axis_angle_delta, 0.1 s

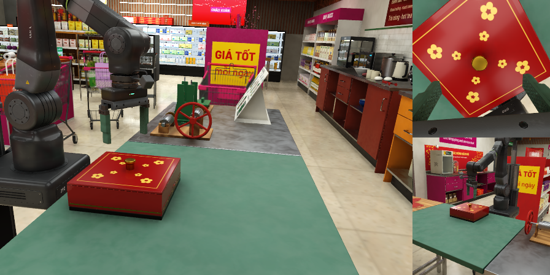R 388 -120 990, 1 0 -100, -50 -87 0, 110. Base. Camera 671 -900 1238, -9 95 -29, 99 11 5

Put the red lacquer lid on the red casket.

position: -1.2 0.4 2.2; rotation: 0.20 0.98 -0.02 0.3
base: 0.0 0.0 0.0
